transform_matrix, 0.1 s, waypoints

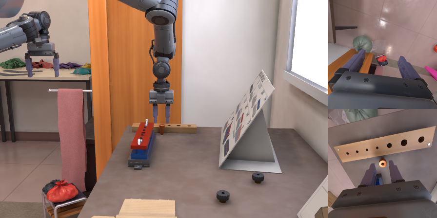R 409 -547 62, -1 0 -100, -11 -99 0, 38. L 457 -76 249, 0 0 -100, 0 100 0, 94. Base. Camera -973 -480 466, 97 -5 -25, -5 -100 0
right matrix: 0.994 -0.112 -0.006 0.409 -0.112 -0.994 -0.002 -0.547 -0.005 0.003 -1.000 0.062; gripper: 0.038
left matrix: -1.000 0.000 0.000 0.457 0.000 1.000 0.000 -0.076 0.000 0.000 -1.000 0.249; gripper: 0.094
base: 0.000 0.000 0.000

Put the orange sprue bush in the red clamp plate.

right matrix: 0.994 -0.112 0.005 0.408 -0.112 -0.994 -0.001 -0.547 0.005 0.001 -1.000 0.063
